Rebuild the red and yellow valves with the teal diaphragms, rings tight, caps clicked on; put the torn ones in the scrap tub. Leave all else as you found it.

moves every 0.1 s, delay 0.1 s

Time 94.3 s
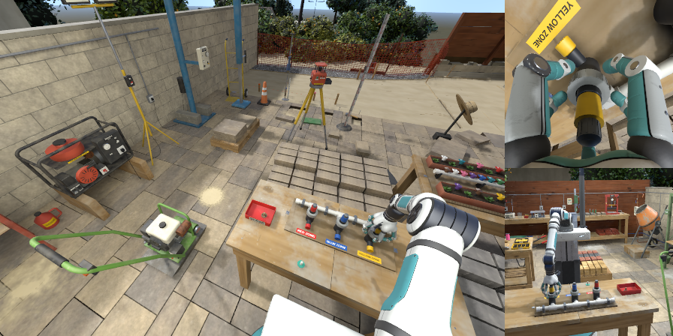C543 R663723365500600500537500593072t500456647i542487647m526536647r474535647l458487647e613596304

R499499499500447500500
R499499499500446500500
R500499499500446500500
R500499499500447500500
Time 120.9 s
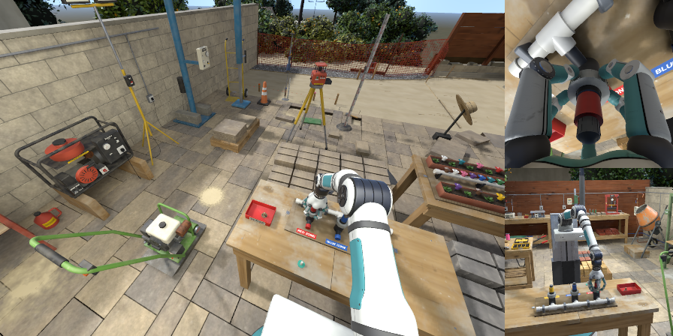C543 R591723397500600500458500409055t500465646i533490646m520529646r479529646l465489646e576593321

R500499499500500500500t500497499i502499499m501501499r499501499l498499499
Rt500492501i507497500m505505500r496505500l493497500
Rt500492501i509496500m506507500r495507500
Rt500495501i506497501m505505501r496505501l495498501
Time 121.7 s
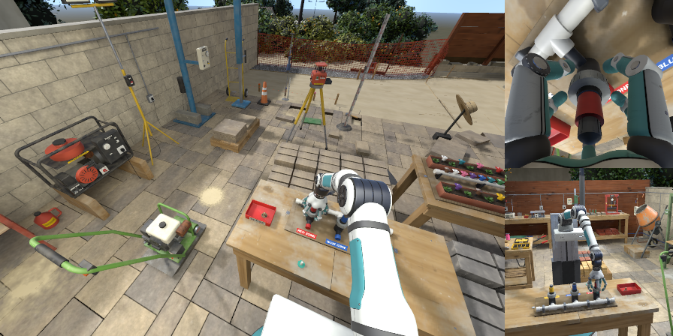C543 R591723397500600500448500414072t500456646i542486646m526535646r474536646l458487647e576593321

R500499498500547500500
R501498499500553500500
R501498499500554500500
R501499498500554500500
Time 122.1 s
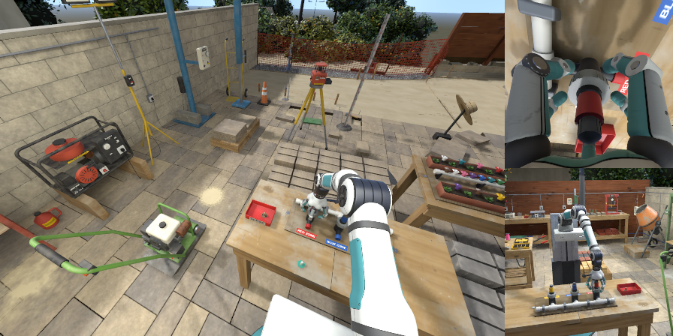C543 R591723397500600499405500468072t500456646i542486647m526535646r474536646l458487647e576593321

R500499498500553500500
R500499499500553500500
R500499499500554500500
R501499498500554500500
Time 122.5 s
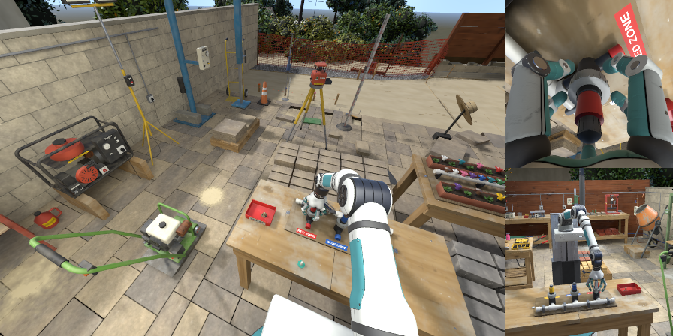C543 R590723397500600499411500545072t500456646i542486647m526535646r474536646l458487647e576593321

R501499498500553500500
R501499499500553500500
R500499499500554500500
R500498499500554500500
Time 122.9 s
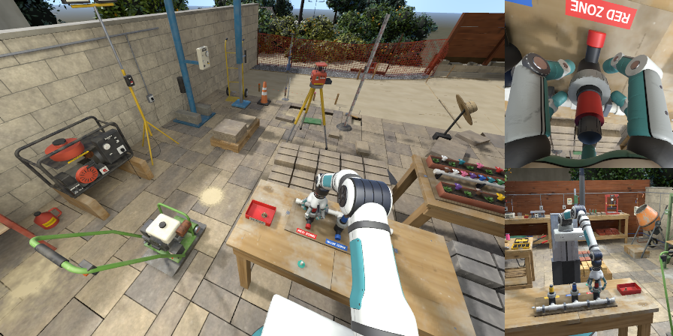C543 R591723397500600500470500595072t500456646i542486647m526535646r474536646l458487647e576593321

R500498499500553500500
R501499499500553500500
R501499498500554500500
R501499498500554500500
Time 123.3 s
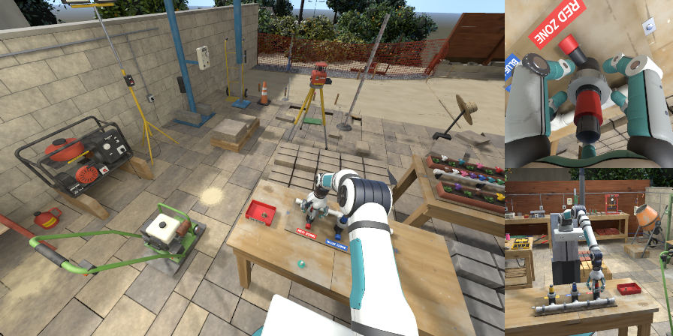C543 R590723397500600500547501588072t500456646i542486647m526535646r474536646l458487647e576593321

R500499498501553500500
R500499499501553500500
R500498499500554500500
R501498499500554500500
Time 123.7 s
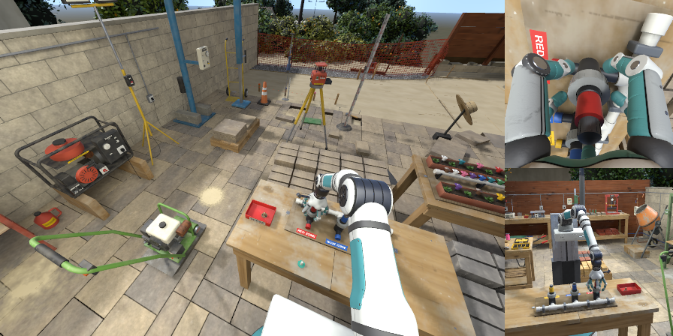C543 R590723397500600500596500528072t500456646i542486647m526535646r474536646l458487647e576593321

R501499499500553500500
R501499499500553500500t500501500i499501500m499499500r501499500l502500500
R500499498500554500500t500504500i495502500m497496500r503496500l505501500
R500499498500554500500t500507500i492503500m495494500r505493500l508502500
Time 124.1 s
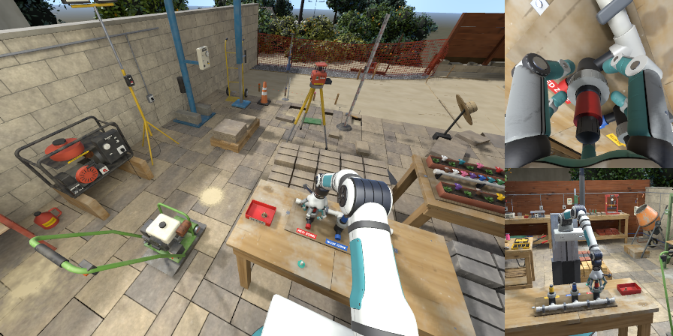C543 R591723397500600500587500451071t500457646i541487647m526535646r474535646l459487647e576593321

R500499499500553500500t500509500i495501500m497496500r504495500l505502500
R501499499500552500500t500504500i495501500m497496500r503496500l505502500
R501499499500544500500t500503500i496501500m497496500r503497500l504501500
R501499498500531500500t500507498i487504496m492490496r507490496l512504496
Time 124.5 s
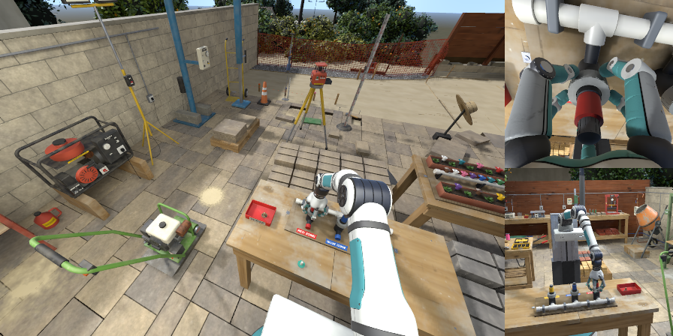C543 R591723397500600500528500404057t500464646i535489647m522529646r479530646l465489647e576593321

R500498498501509500500t500522490i469510484m481474484r519473484l531510483
R500498499501488500500t500533481i457514469m473464469r527462469l544514468
R500498499500469500500t500529483i462513474m476468474r524466474l540514473
R500497499500455500500t500526486i465512477m478471478r523470477l536513477
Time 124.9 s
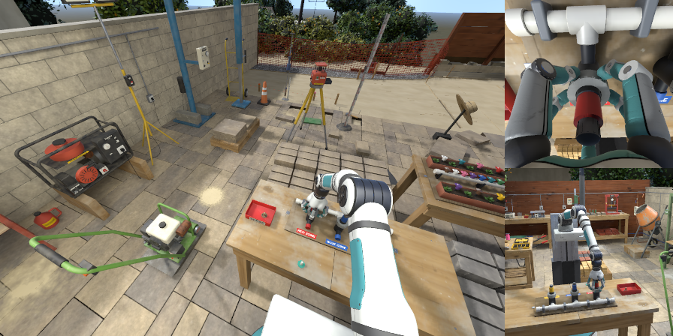C543 R590723397500600500524500403051t500467645i531490645m520526645r480527646l468489646e576593320

R500497498500448500500t500524488i467511480m479472480r522471479l534512479
R501497498500446500500
R501497498500446500500
R501497498501446500500
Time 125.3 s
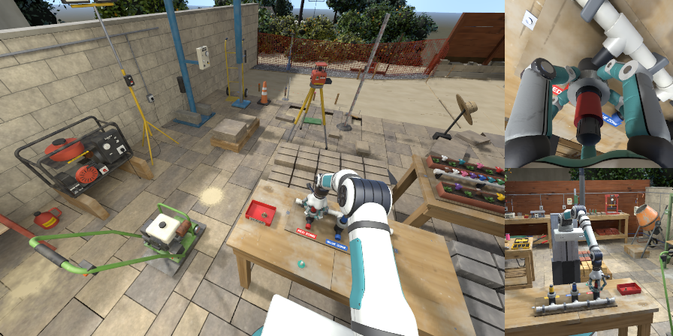C543 R590723396500600500585500447051t500467645i531490645m520526645r480527646l468489646e575593320

R501497498501446500500
R501497498500447500500
R501497499500447500500
R501497499500446500500m478473481r522472480l534512480
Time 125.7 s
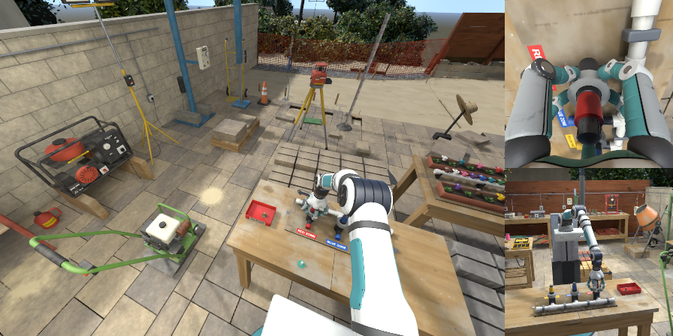C543 R590723396500600500597500523051t500467645i531490645m520526645r480527646l468489646e576593320

R501497498500446500500
R501497499500446500500
R501497499500446500500
R501497499500446500500t500523488i468510481l533512480
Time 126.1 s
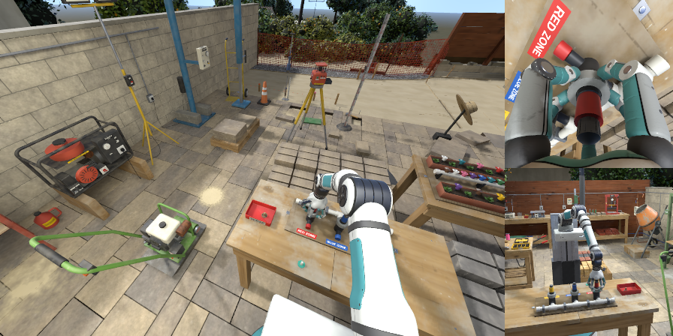C543 R590723397500600500551500586051t500467645i531490645m520527645r480528646l468490646e576593320

R501497499500447500500
R501497499500447500500
R501497499500446500500
R501497499500446500500t500524488i467511480m478473480r522471479l534512479
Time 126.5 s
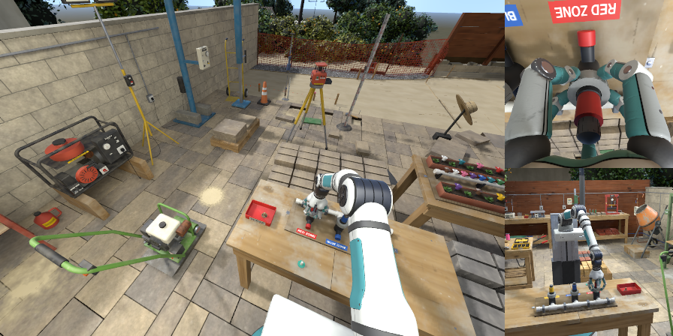C543 R590723397500600500474500597051t500467645i531489645m520527645r480528646l468490646e576593320

R501497499500446500500
R501497499500446500500
R501497499500446500500
R501497499500447500500
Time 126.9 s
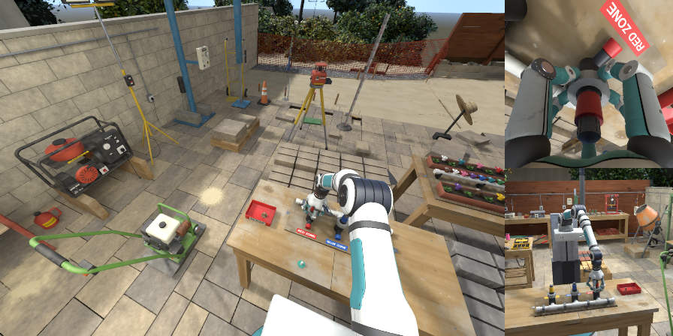C543 R590723397500600500413500549051t500467645i531490645m520527645r480528646l468490646e576593320

R501497499500447500500
R500497499500446500500t500523488l533512480
R500497499500446500500
R500497499500446500500
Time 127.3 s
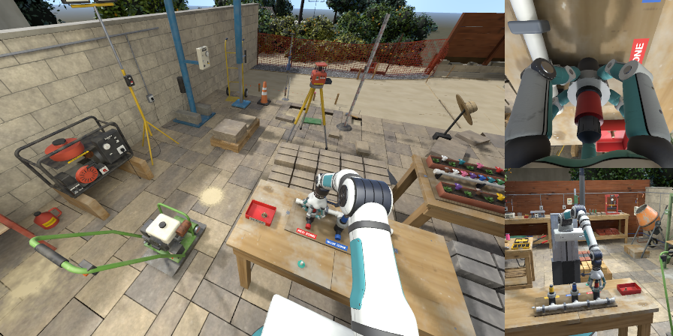C543 R590722397500600500404500472051t500467645i531490645m520527645r480528646l468490646e576593320

R500497499501446500500
R500497499501453500500t500512495i482506492m488485492r512484492l518507492
R500497499500465500500t500501500i499500500m500499500r500499500l501500500
R500497499500479499500t500499500i501500500m500501500r500501500l499500500
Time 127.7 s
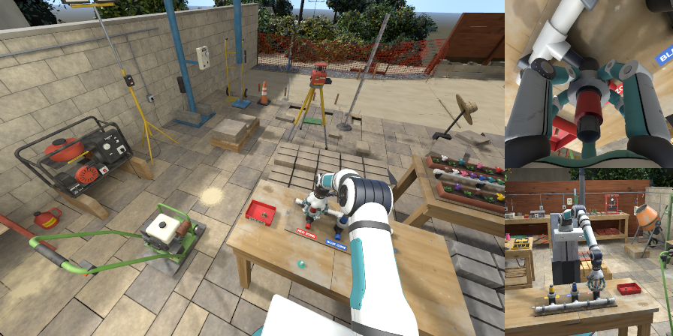C543 R590722397500600500447500415052t500467645i531490646m520527646r480528646l468489646e576593320

R500498499500491500500
Rt500500499m500500499r500500499
R501499498t500499500i500500499l499500500
Rt500495500i503498500m502503500r497503500l495498500
